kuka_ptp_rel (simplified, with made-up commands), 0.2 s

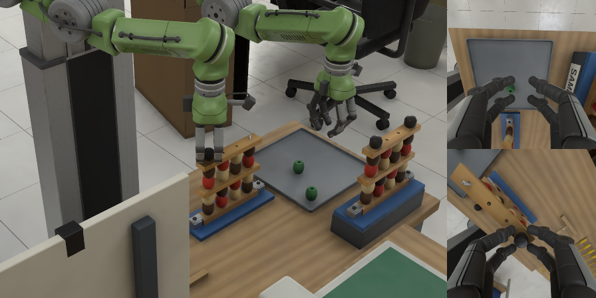R joints -20 -21 84 37 137 123 -163, 471 -58 190, 0 0 -100, 76 -65 0, 18, tips 19 -17 147, 18 17 146, -18 17 147, -18 -17 146. L joints 12 1 34 68 47 -130 -145, 509 292 131, 0 0 -100, 100 1 0, 22, tips 19 19 147, 18 -19 146, -18 -19 147, -18 19 146. Torso joints 842. Base. Camera 1361 -853 1019, -60 57 -57, 67 74 3

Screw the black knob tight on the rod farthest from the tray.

R: PTP_REL {A1 0.00, A2 -0.06, A3 0.02, A4 0.06, A5 -0.01, A6 0.02, A7 -0.01}
R: GRIP(10.0)
R: SET_thumb({thumb_x 0.1, thumb_y 4.2, thumb_z 0.5})
R: SET_index({index_x 0.0, index_y -3.7, index_z -0.4})
R: SET_middle({middle_x 0.0, middle_y -5.3, middle_z -0.2})
R: SET_ring({ring_x 0.0, ring_y 4.7, ring_z -0.1})
L: PTP_REL {A1 0.00, A2 -0.05, A3 0.03, A4 0.04, A5 0.02, A6 -0.03, A7 0.02}
L: GRIP(21.4)
